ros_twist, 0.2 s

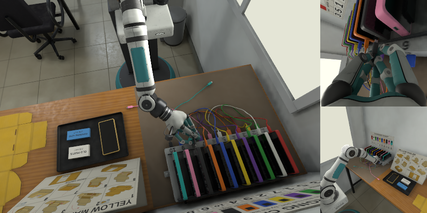R 795 171 909, 61 69 -40, -54 -1 -84, 4, tips 0 -9 150, 21 -7 145, 9 -6 147, 6 7 148, -3 2 149. Base. Camera 921 6 1599, -39 5 -92, 18 98 -2

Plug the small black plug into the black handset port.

twist: {linear: {x: 0.006, y: -0.002, z: 0.005}, angular: {x: 0.13, y: 0.10, z: 0.16}}
gripper: {position: 0.010}
thumb: {thumb_x: 0.000, thumb_y: 0.000, thumb_z: 0.000}
index: {index_x: 0.000, index_y: 0.000, index_z: 0.000}
middle: {middle_x: 0.000, middle_y: 0.000, middle_z: 0.000}
ring: {ring_x: 0.000, ring_y: 0.000, ring_z: 0.000}
little: {little_x: 0.000, little_y: 0.000, little_z: 0.000}
cmd_vel: {linear: {x: 0.000, y: 0.000}, angular: {z: 0.00}}
